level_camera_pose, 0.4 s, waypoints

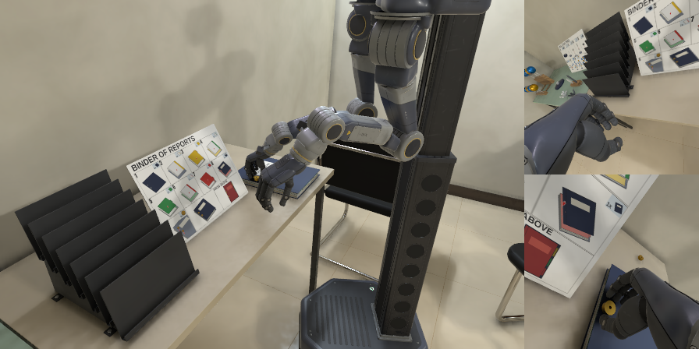R -31 695 1302, 0 100 0, -81 0 59, 31, tips 15 24 124, 21 70 125, 4 70 125, -13 71 122, -28 73 109. L 31 498 794, 0 100 0, 99 0 17, 20, tips 15 -29 124, 21 -64 126, 4 -64 125, -12 -65 122, -28 -67 109. Base. Camera 739, 0 47 88, 100 1 0
R492674576500600500419500559031t500500500i500500500m500500500r500500500l500500500 L508625449500600500599500517020t500500500i500500500m500500500r500500500l500500500 B500500500

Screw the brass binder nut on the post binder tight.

R493674576500600500419500559019t500505500i500493500m500492500r500490500l500492500 L508625449500600500599500517019
